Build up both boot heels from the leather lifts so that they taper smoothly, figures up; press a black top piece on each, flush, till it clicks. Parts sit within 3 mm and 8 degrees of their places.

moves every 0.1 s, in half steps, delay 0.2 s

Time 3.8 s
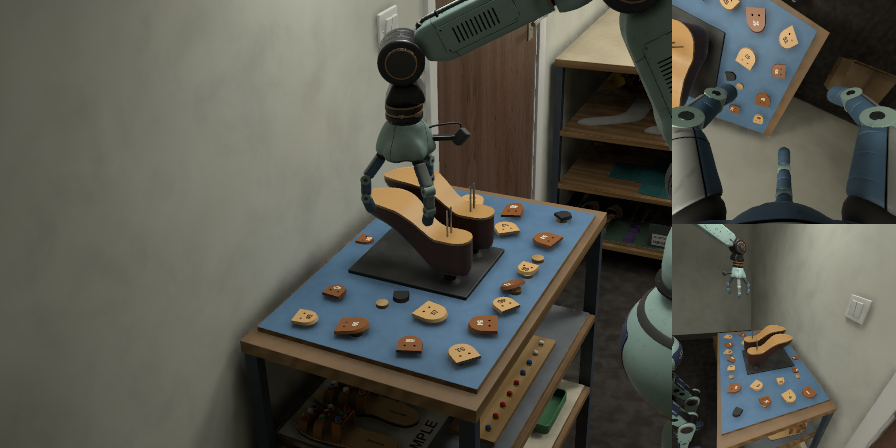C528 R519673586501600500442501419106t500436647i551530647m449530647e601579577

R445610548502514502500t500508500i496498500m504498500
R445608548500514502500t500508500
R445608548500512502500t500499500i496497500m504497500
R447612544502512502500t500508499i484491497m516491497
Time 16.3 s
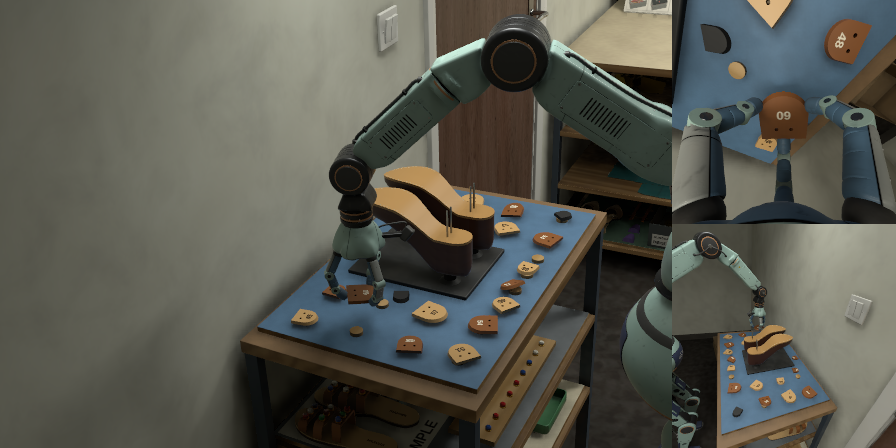C528 R500724611501600500452501412054t500464646i531517646m470517646e567609592

R580418570500520498500
R586434578500524496500
R592458583500526496500
R595484587500526498500
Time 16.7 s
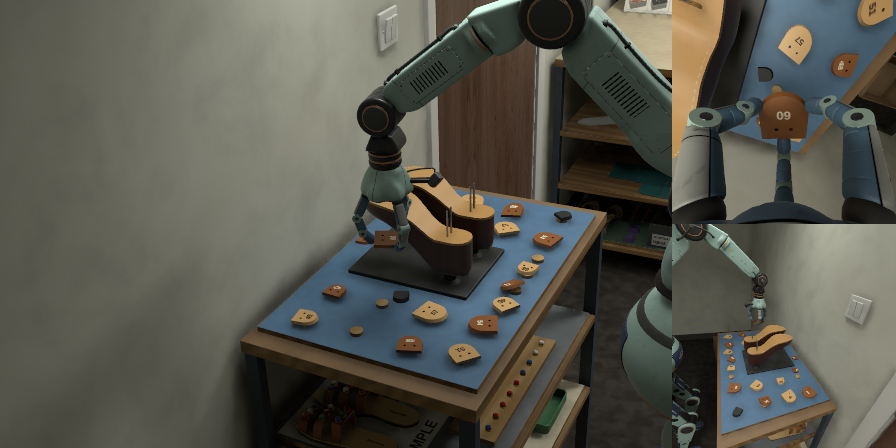C528 R518702627501600500438501421054t500464646i531517646m470517646e586592596

R599498589500526498500
R597500587500526496500
R599502589500526496500
R597500587502524496500
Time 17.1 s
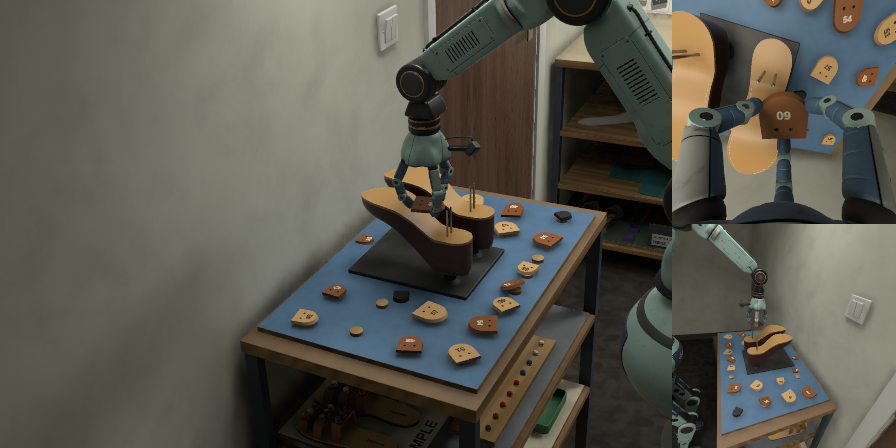C528 R536699643502600499426501433054t500464646i531517646m470517646e594589600

R582500576502522498500
R568502562502518498500
R541506537502510498500
R516510514
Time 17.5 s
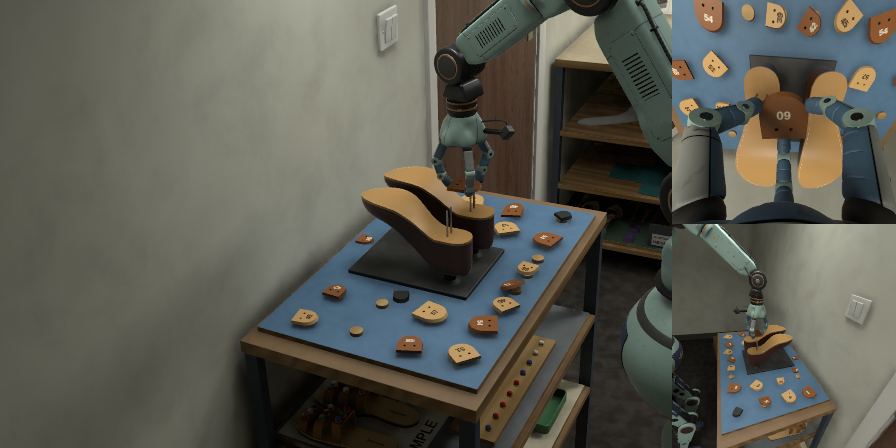C528 R556699661503600498415502448054t500464646i531517646m470517646e601588607

R502508502500500498500
R500506500
hold
hold
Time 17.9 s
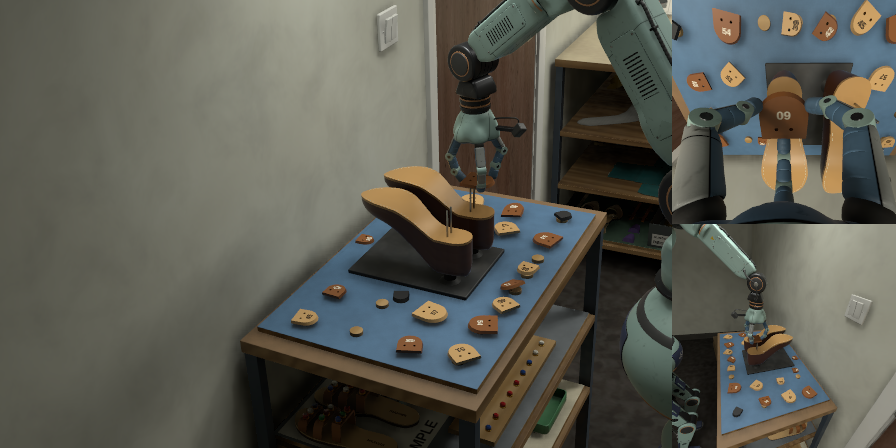C528 R561700666504600498413503451054t500464646i531517646m470517646e602589610

hold
hold
R500504498498502500500
R500506498498504502500
R500508500
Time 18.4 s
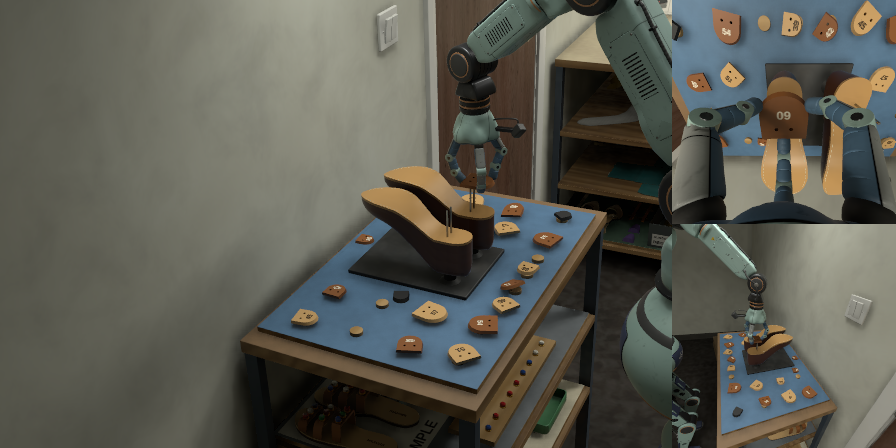C528 R561701666505600498412503452054t500464646i531517646m470517646e602589610

R502506500
R500506500
R500504500
R500504500
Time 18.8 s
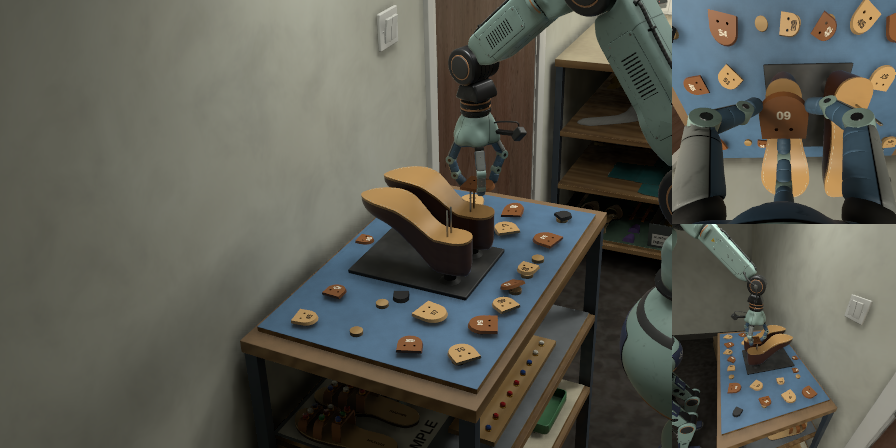C528 R562702666504600497412502453054t500464646i531517646m470517646e602589611

hold
R500504500
R500506500
R500508500
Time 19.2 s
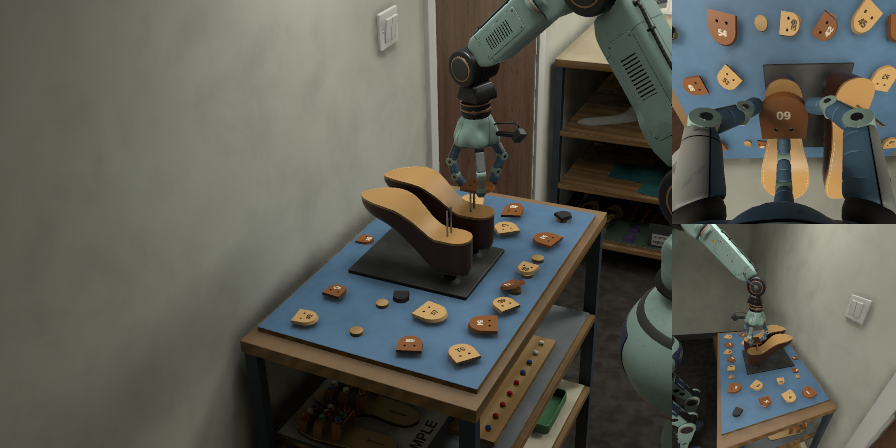C528 R562703666504600497412502453054t500464646i531517646m470517646e602590611

R500510500
R500510500
R500510500
R500510500
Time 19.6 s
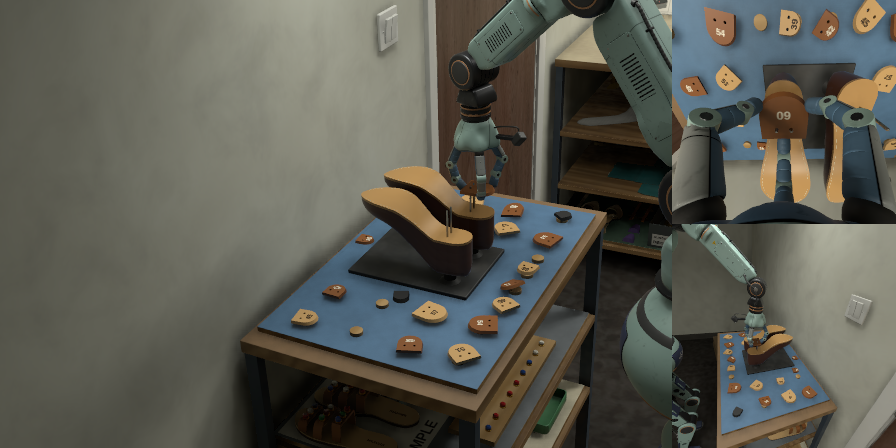C528 R562705666504600497412502453054t500464646i531517646m470517646e601590612

R500512500
R500512500
R500510500
R500510500
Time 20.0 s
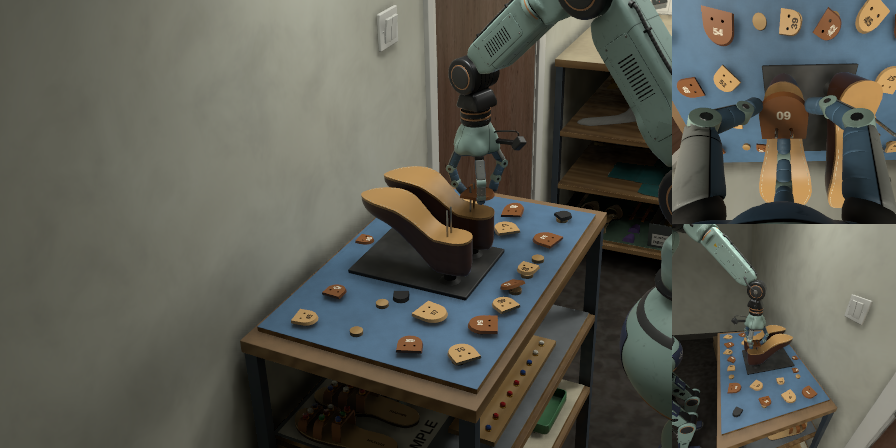C528 R562708666504600497412502453054t500464646i531517646m470517646e600591613

R500510500
R500510500
R500510500
R500512500
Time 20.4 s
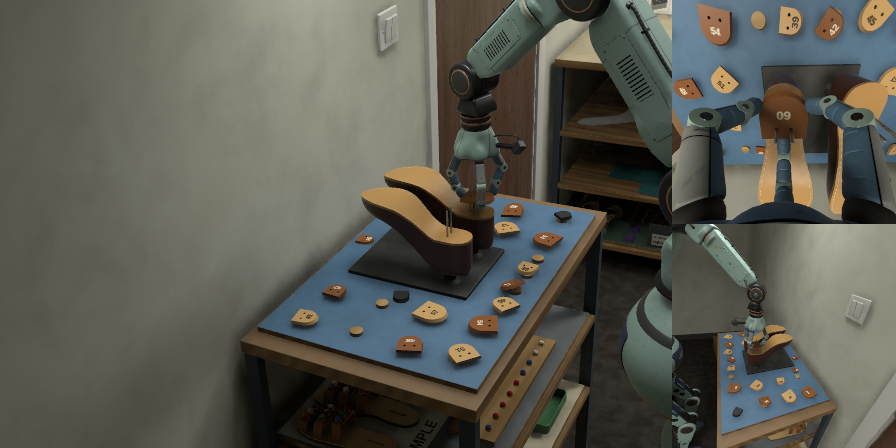C528 R562710666504600497412502453054t500464646i531517646m470517646e600592613

R500512500
R500510500
R500510500
R500510500
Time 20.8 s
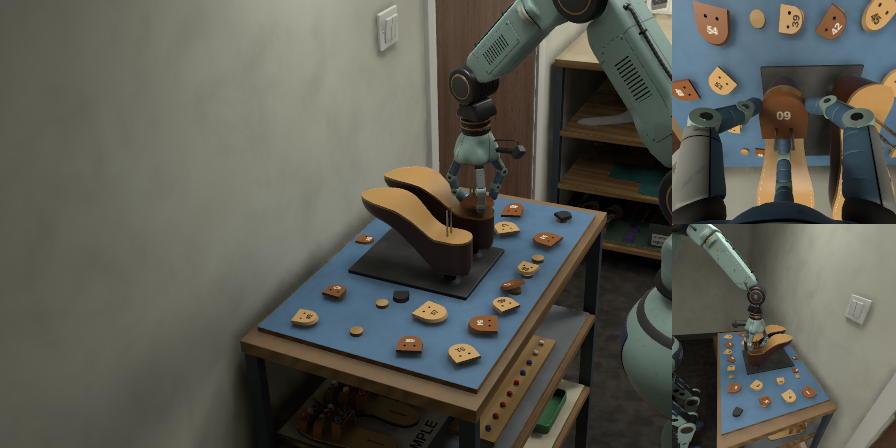C528 R561712666504600497412502453054t500464646i531517646m470517646e599593615

R500510500
R500510500
R500510500
hold
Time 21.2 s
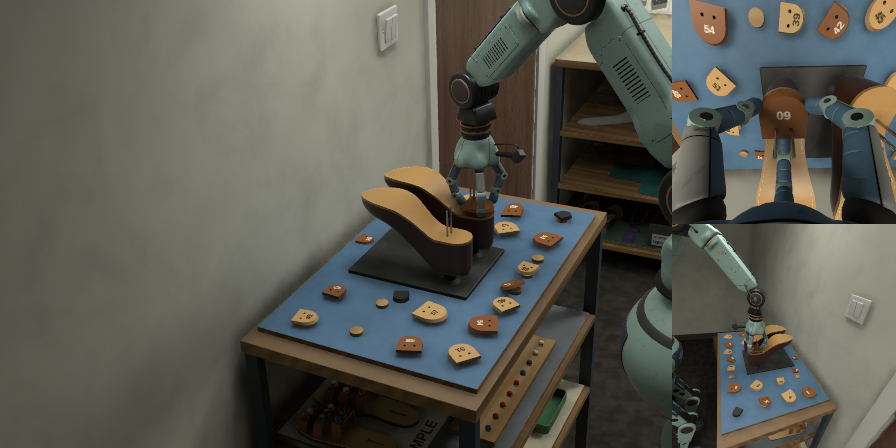C528 R561714666504600497412502453054t500464646i531517646m470517646e598594615

Ri487493495m511493497
R500500500
hold
hold
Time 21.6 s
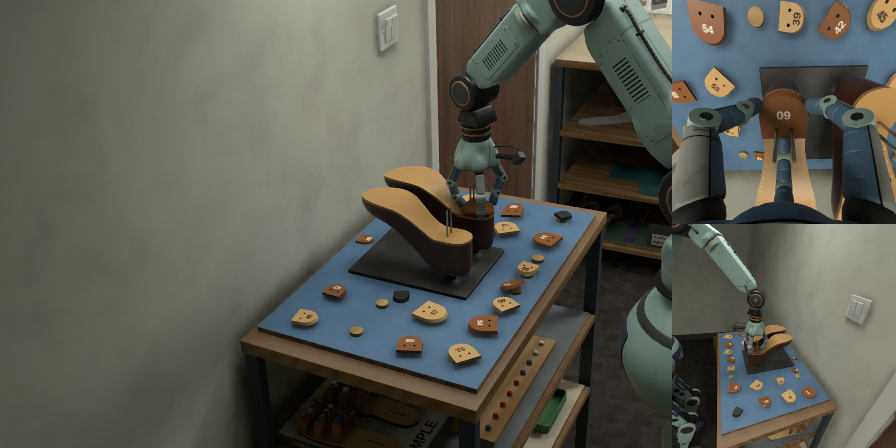C528 R561715666503600497412502453054t500464646i530517646m470517646e598594616

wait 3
Rt500505499i494496498m506496499
Rt500499500i500500501m501500500
Rt500498500i502501500m498501500
Rt500497500i503502500m497502500
hold
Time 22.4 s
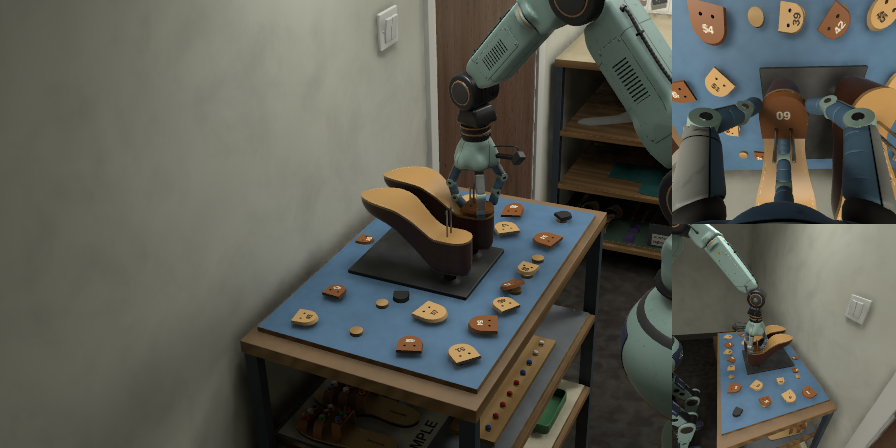C528 R561715666504600497412502453055t500463646i531517646m470517646e598594616

Rt500499500i501501500
Rm497501501
hold
R500492500m496502501
R500478500
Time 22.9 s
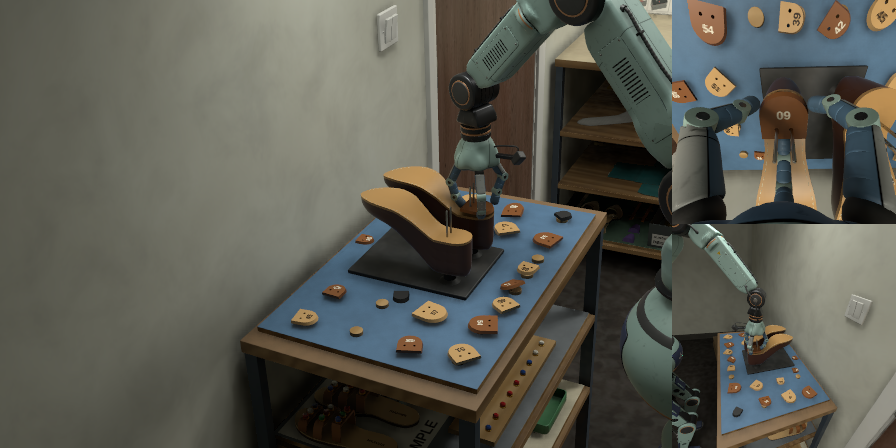C528 R562715666504600497412502453060t500461646i534519646m469518646e598594616

R502452514t500495500i505503500m493504500
R505424540500504500500m495503500
R508424572500508500500
R511450606502512500500t500498500m499501500
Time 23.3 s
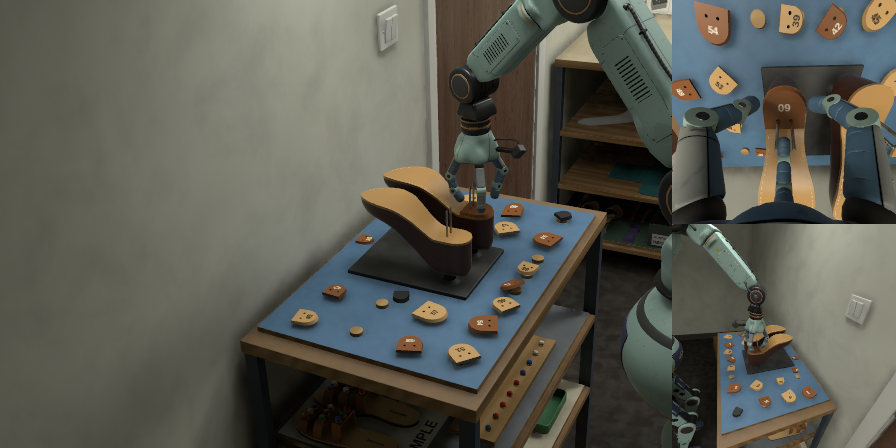C528 R562710667504600497412502453065t500460646i535520646m464520647e600592614

R514484628502514502500
R514506636502514502500
R514532630502512502500
R513562618502512502500
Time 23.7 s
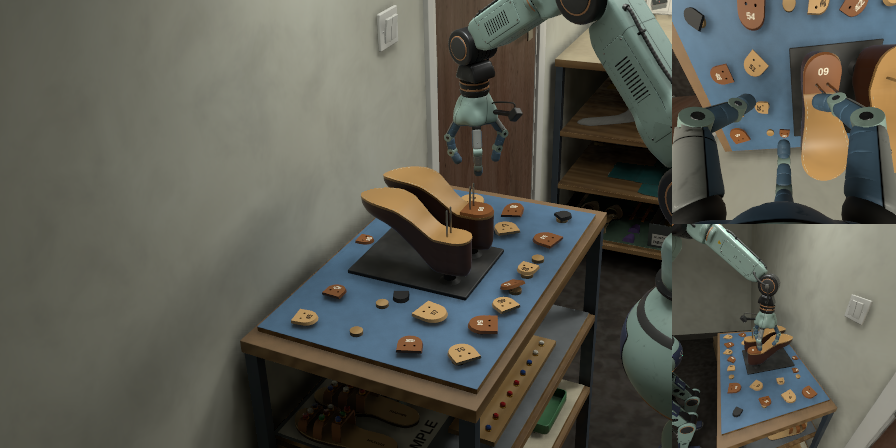C528 R564698687503600498408502460073t500456646i538522646m461522647e601597622

R511584606504512502500
R511598602504512502500
R509606590504510502500
R508610572502508502500
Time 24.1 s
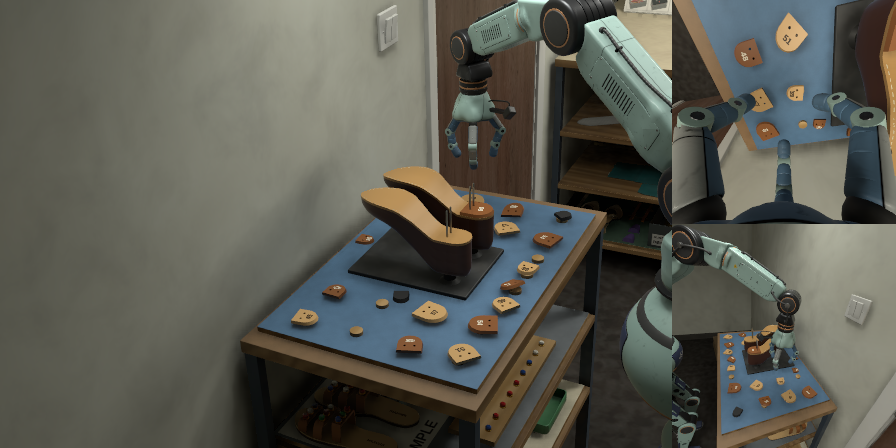C528 R566710713501600498405501469073t500455646i538522646m461522647e600617640

R503598550
R501568524
R500534506
R500514500
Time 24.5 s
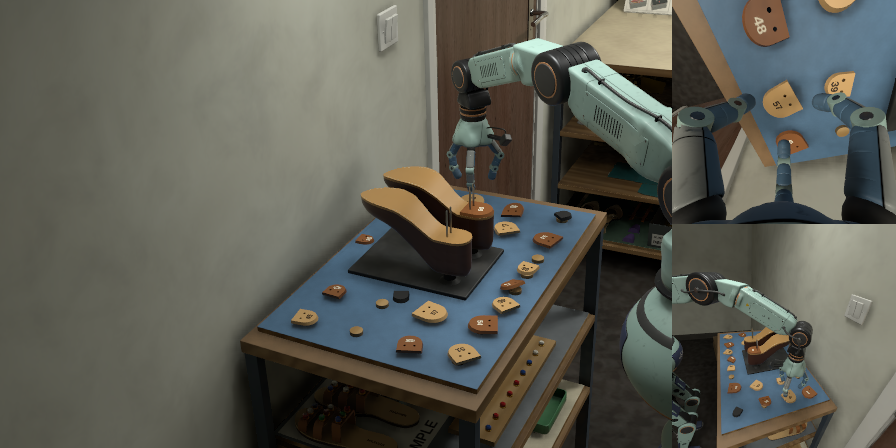C528 R568731729501600498403500474073t500455646i538522646m461522647e600645653

R500504500502500500500
hold
hold
R498512500
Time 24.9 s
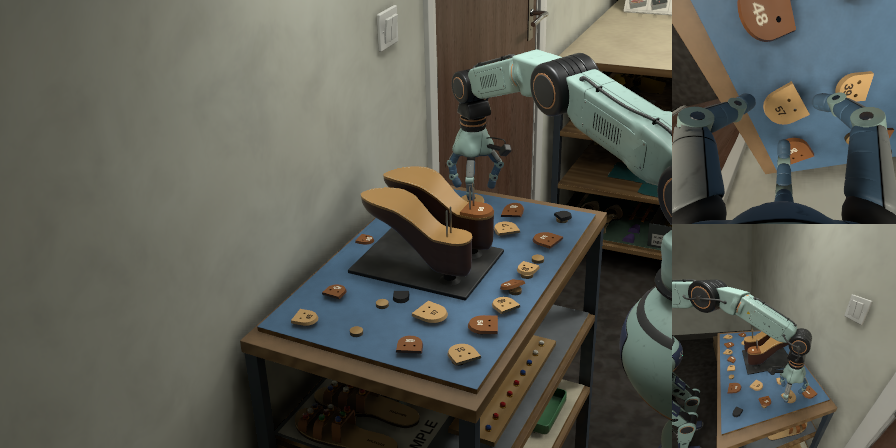C528 R568736730500600499403500474073t500455646i538522646m461522647e600648653

R498522502
R500528502
R500528502
R500524500
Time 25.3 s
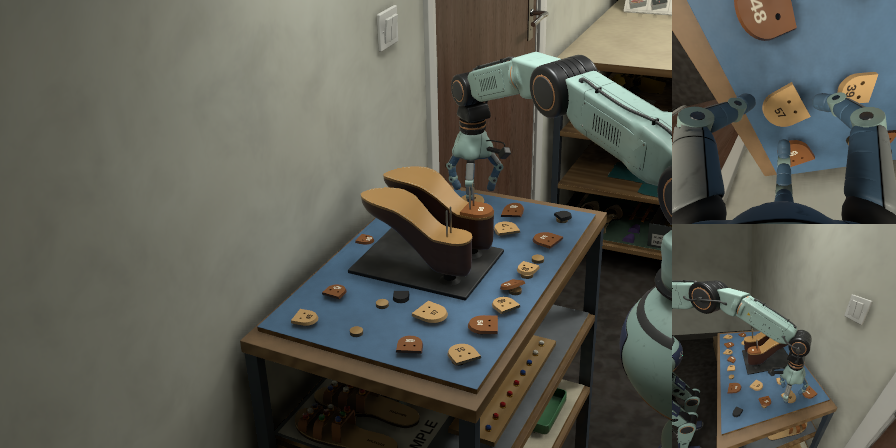C528 R568738730500600499403500474073t500455646i538522646m461522647e599650654

R500518498t500506500i495497500m505497500
R500508500t500512500i490494500m510494500
Rt500505500i496498500m504498500
Rt500503500i494497500m506497499
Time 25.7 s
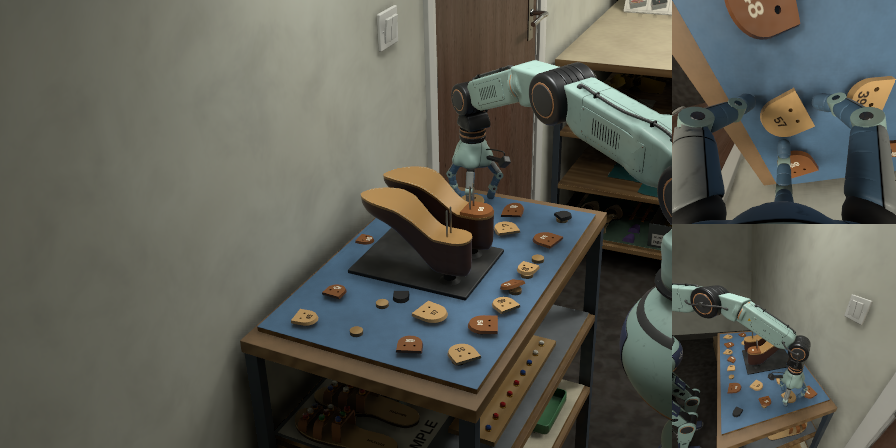C528 R568743730500600499403500474071t500457646i538521646m462522647e599653654

R500500500t500504500m504498500
hold
Rt500503499i496498499m504497499
Rt500506498i491495497m510494497
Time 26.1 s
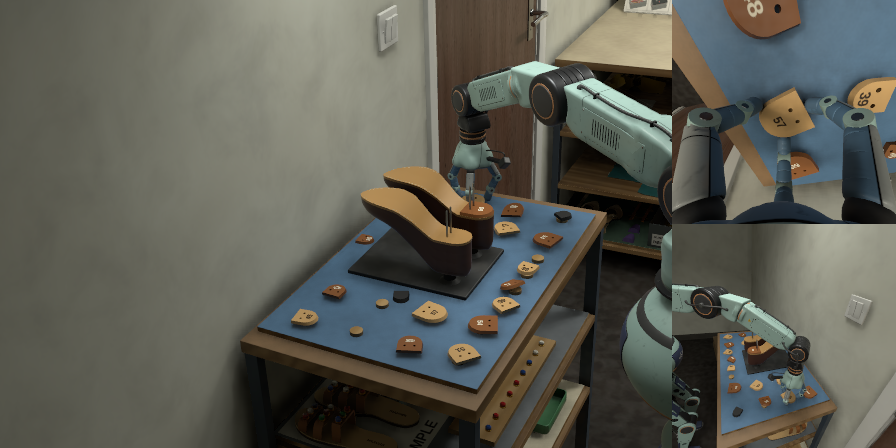C528 R568744730500600499403500474055t500464646i530517646m469518646e599653654

Rt500509497i487492495m514492495
hold
Ri488493496
Rm512493496
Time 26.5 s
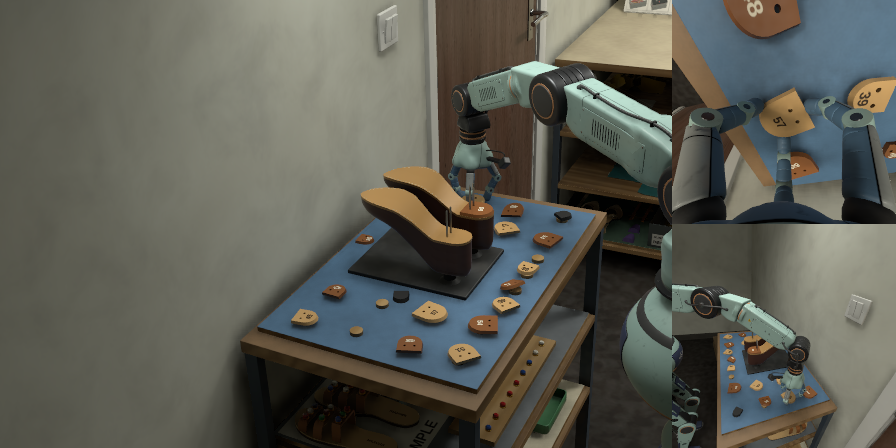C528 R568744730500600499403500474052t500466646i529517646m471517646e599653654

R500498500
R500486500
R500466498
R500428490500508500500
R497396476500520500500
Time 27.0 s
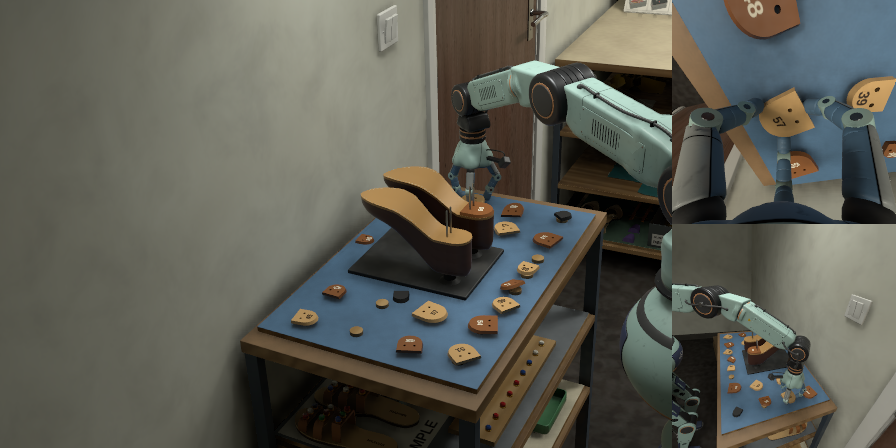C528 R568743730500600499403500474051t500466646i529516646m471517646e599653654

R495384454500540498500
R492388432498558498500
R490394418498568498500
R489400410498574498500
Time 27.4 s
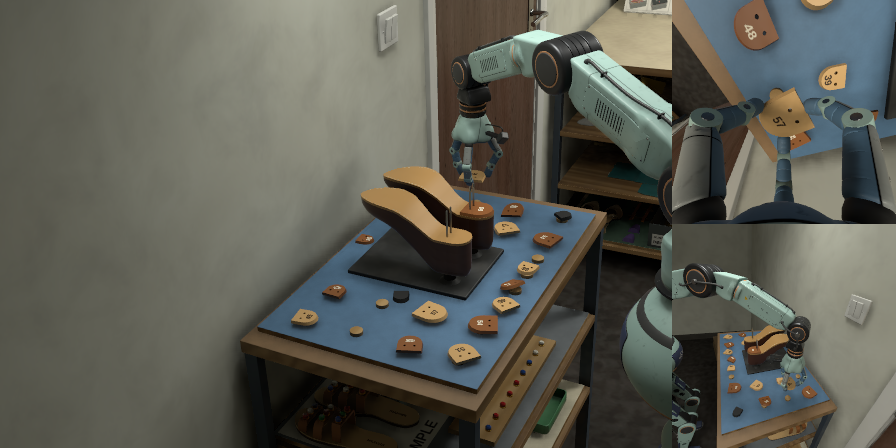C528 R567723725501600500400501490051t500466646i529516646m471517646e600633649

R489420400498580498500
R487444392498588498500
R487472388498592496500
R487492388498590496500
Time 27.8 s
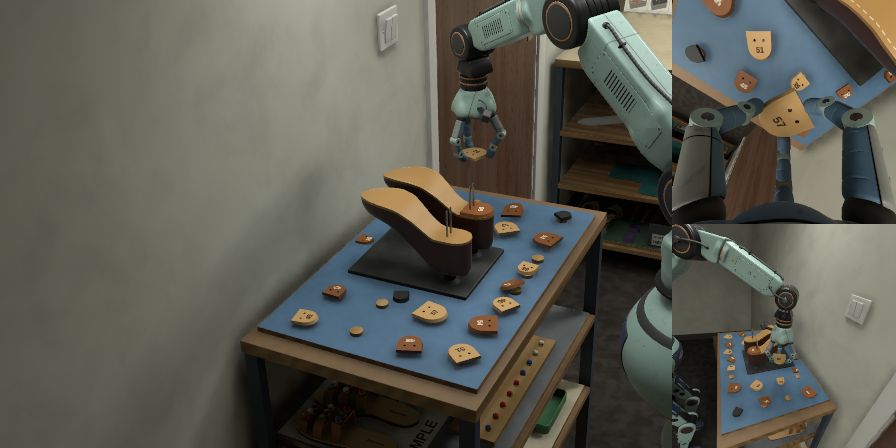C528 R565702706501600499410501543051t500466646i529516646m471517646e601608633

R487500388500590498500
R487502392500590498500
R489500410498576498500
R492502434498560498500
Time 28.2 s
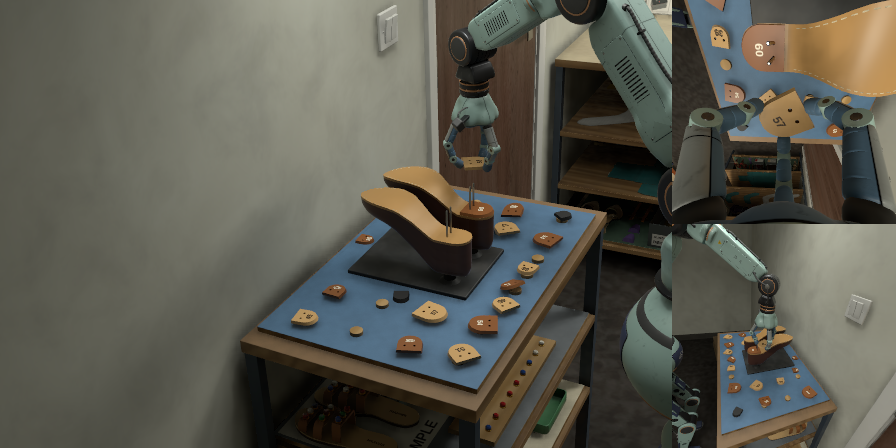C528 R563699682503600499456502590051t500466646i529516646m471517646e602594618

R495506462498538498500
R498510486
R500508498500504500500
R500506500
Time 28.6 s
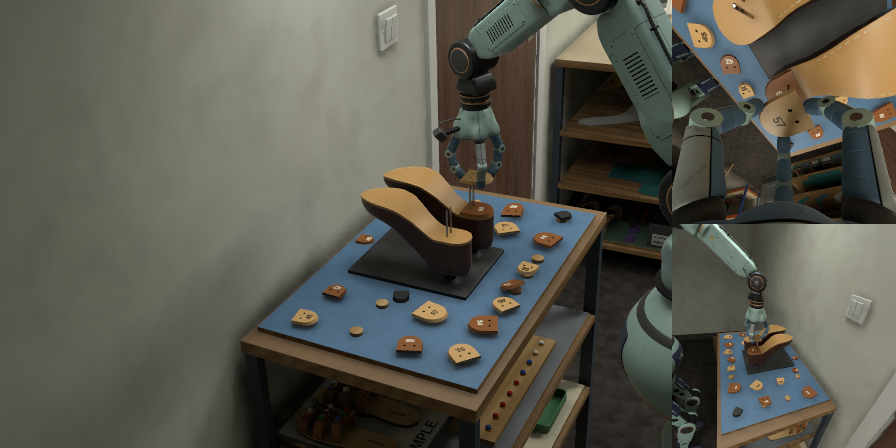C528 R561699667504600498500502600051t500466646i529516646m471517646e603589610

hold
hold
hold
R500502502
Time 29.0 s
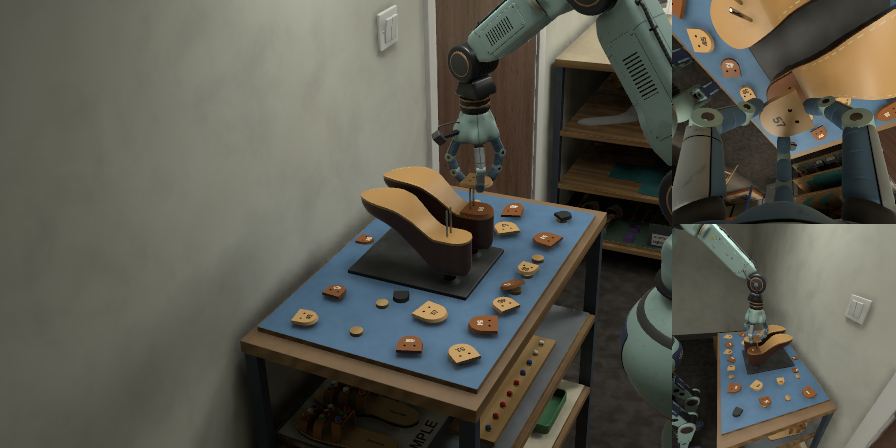C528 R561700666504600498502502600051t500466646i529516646m471517646e602589610

R498504502500498500500t500509497i489494497m513494496
R498508502
R500508500500498500500
R500508500
R500506500
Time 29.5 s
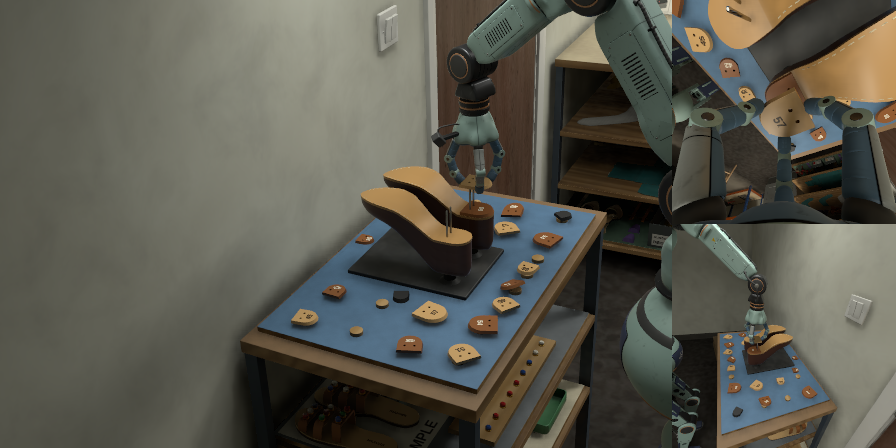C528 R561702666504600498501502600051t500466646i529517646m471517646e602589611

R500504500
R500504500
hold
R500502500
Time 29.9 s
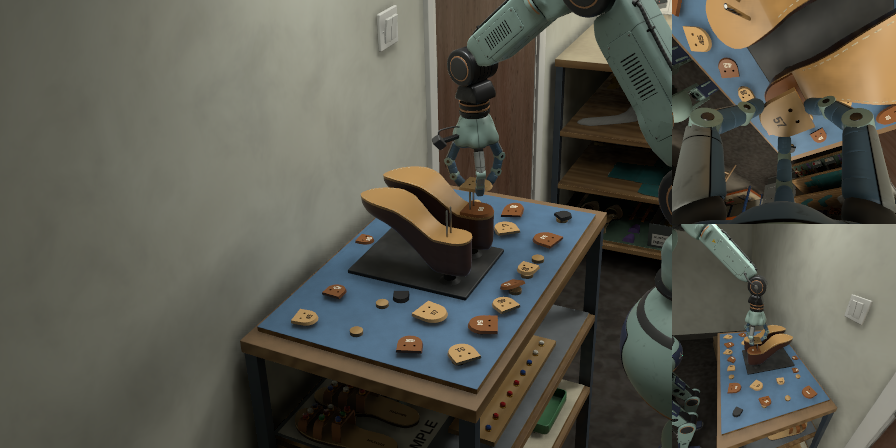C528 R561703666504600498500502600051t500466646i529516646m471517646e601590611

R500506500
R500510500
R500510500
R500510500
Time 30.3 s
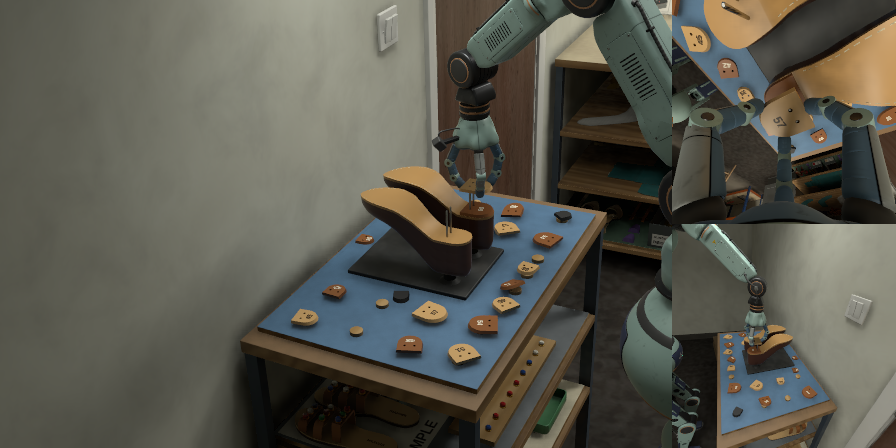C528 R561704666504600498500502600051t500466646i529516646m471517646e601590612

R500510500i488495497m512492496
R498510500
R498510500
R500510500
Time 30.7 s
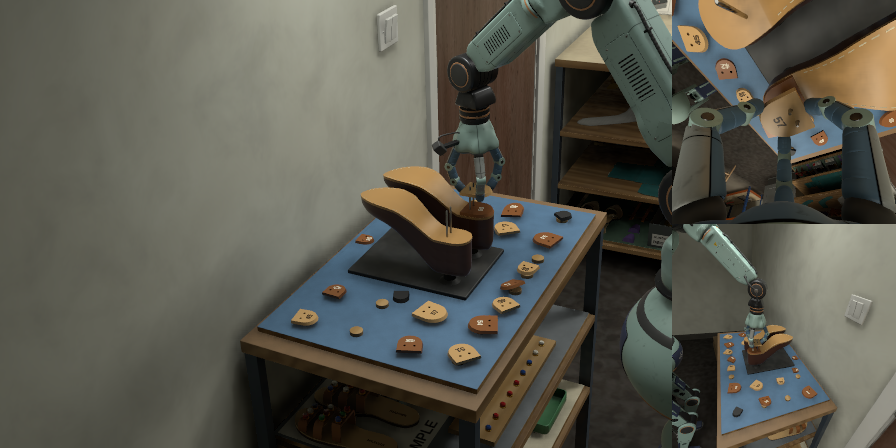C528 R561706666504600498500502600051t500466646i529517646m471517646e601591612

R500512500
R500512500
R500510500
R500510500
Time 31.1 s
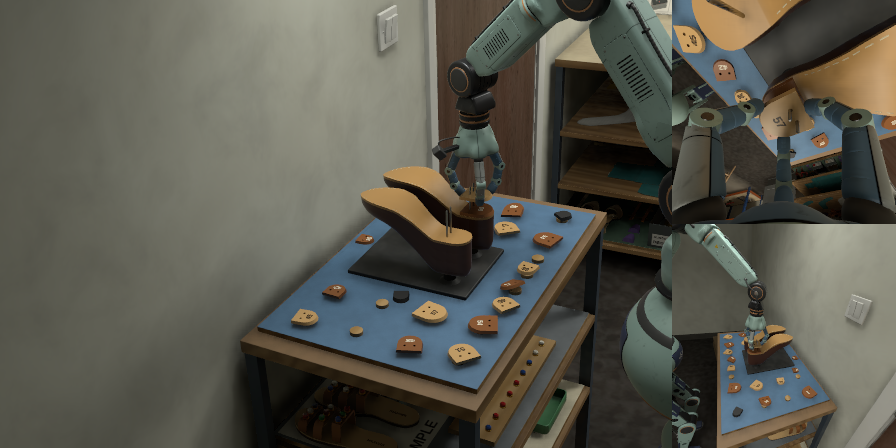C528 R561709666504600498500502600051t500466646i529517646m471517646e600592613

R500510500
R500510500i489493497m513494496
R500510500
R500510500
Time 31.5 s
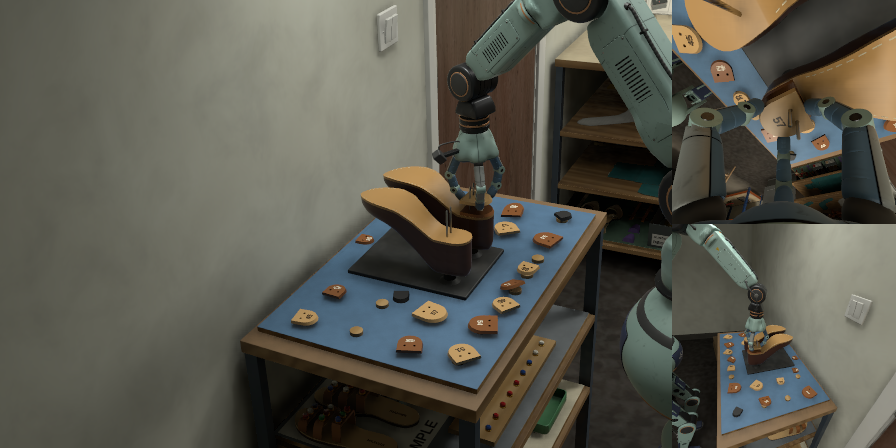C528 R561711666504600498500502600051t500466646i529517646m471517646e599593614

R500510500
R500510500
R500510500
R500512500
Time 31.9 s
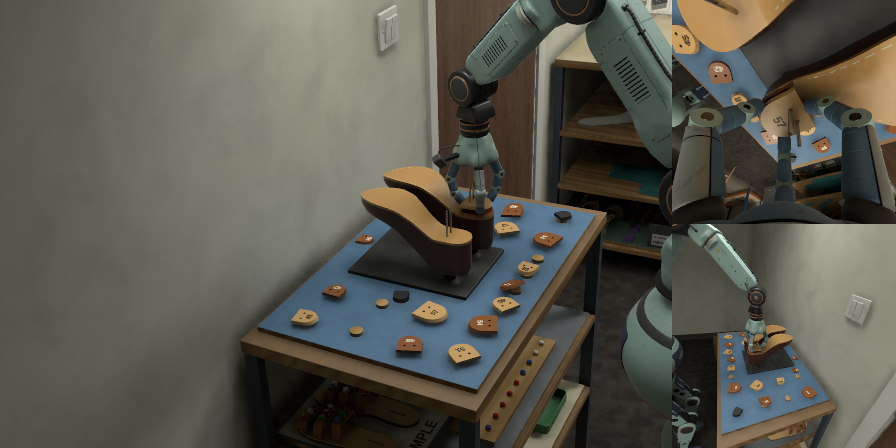C528 R561713666504600498500502600051t500466646i529516646m471517646e598594615

R500510500
hold
hold
Rt500506499i491496498m510495497
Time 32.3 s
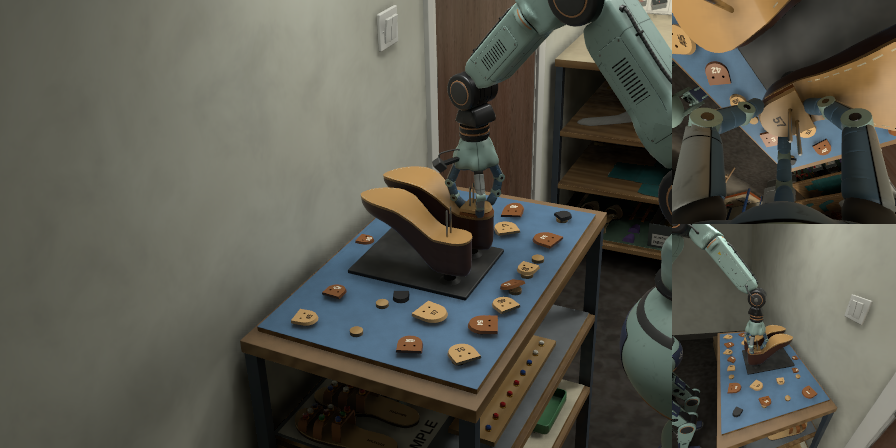C528 R561715666504600498500502600051t500466646i529516646m471517646e598594616

Rt500502499i497499499m503498499
Rt500499500i501501500m499501500
Rt500497500i503502500m497502500
hold
hold
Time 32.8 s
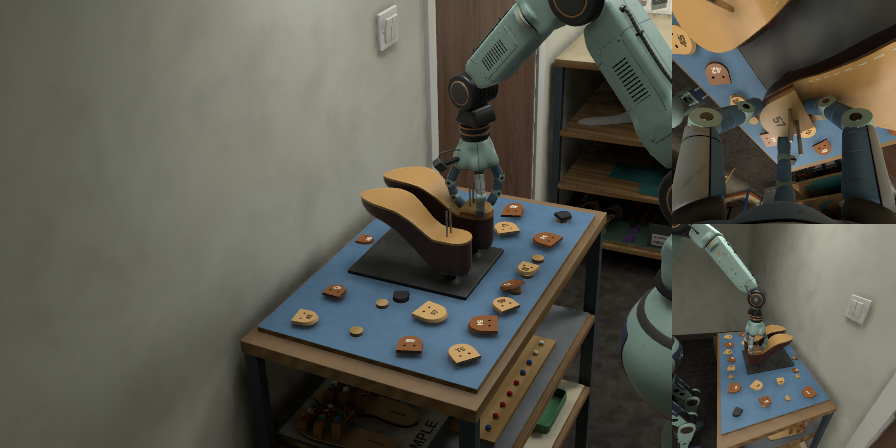C528 R561715666503600498500502600054t500465646i530517646m470518646e598594616

R498498502
R500486502i503502501
R504472502502504500500t500495500i508505501m495503500
R516472504502518500500t500492500i508505500m493504500
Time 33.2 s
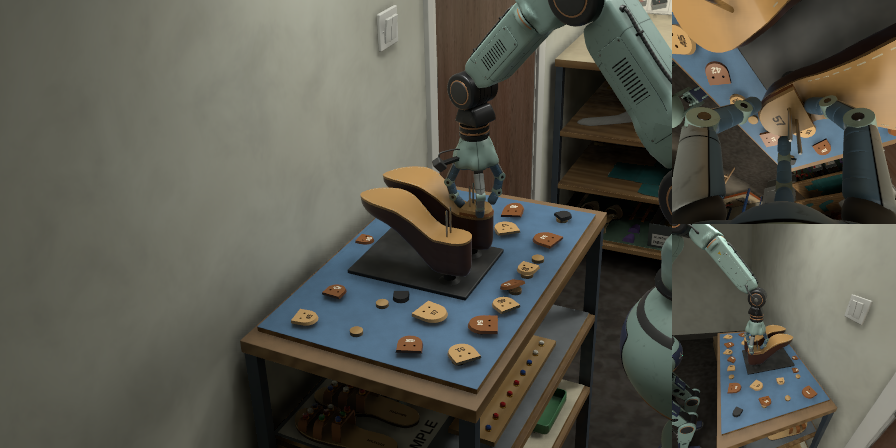C528 R561714666504600498500502600058t500463646i531518646m468519646e598594616

R534482509502536500500
R563492520502558500500t500496501i503502500
R583498528502576502500m498501500
R597504529502586502500
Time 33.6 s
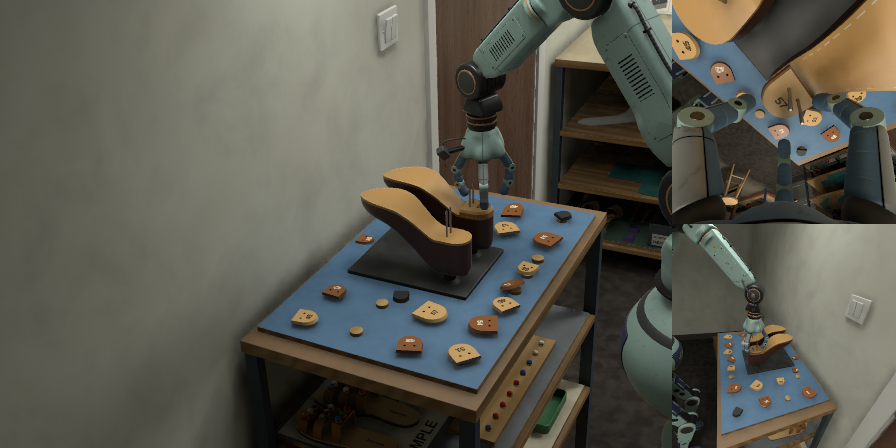C528 R566710668503600498519501598073t500455646i539522646m462522646e601592614

R601514531502590500500
R597542531502588500500
R587576528502580500500
R565598520502562500500
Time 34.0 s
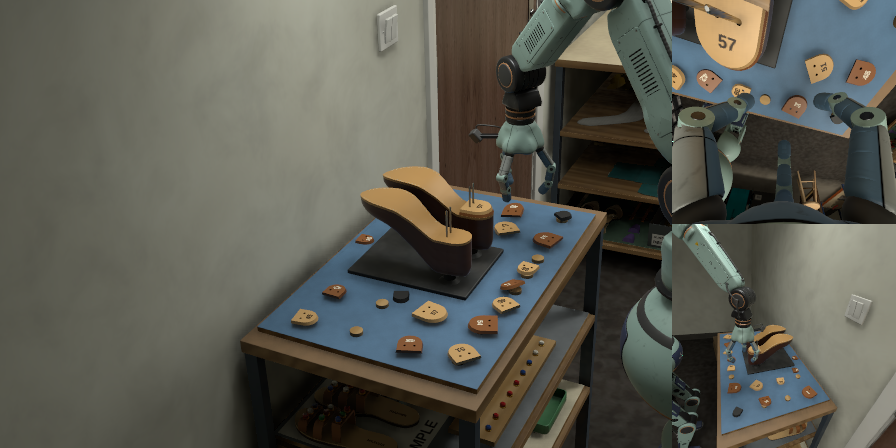C528 R587712675501600499575500566075t500454647i540523647m461523646e610589616

R542604513502544500500
R522582505502522500500
R508546502502506500500
R500520500
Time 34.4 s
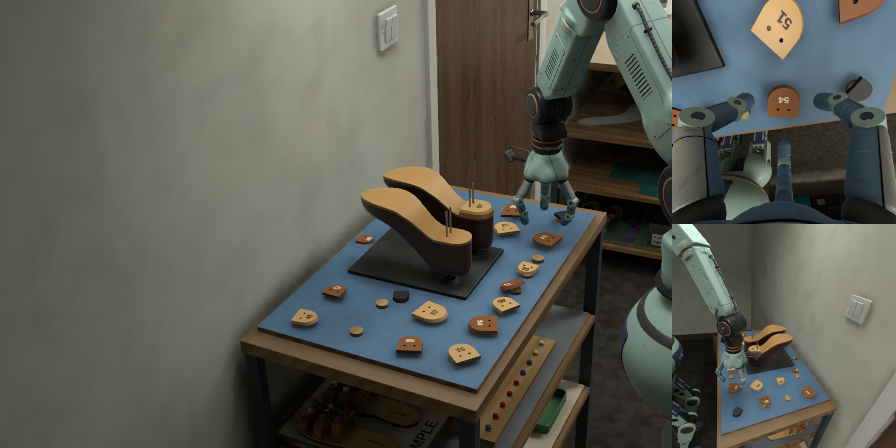C528 R599732679500600499595500530076t500454647i540523647m461523646e612598629

R498506498500500500500
hold
R500500500
hold
R500508500
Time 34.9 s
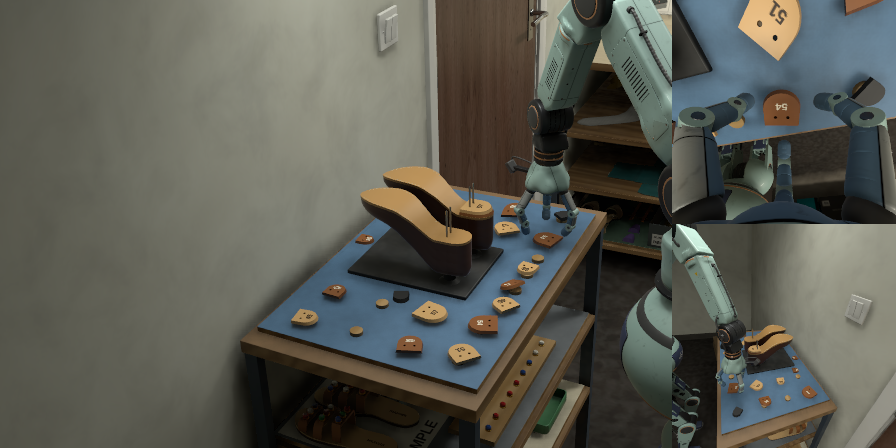C528 R599736679500600499596500529076t500454647i540523647m461523646e611601632

R502520498500502500500
R502526498
R500528500
R500522500
R500516500t500506500i495497500m505497500
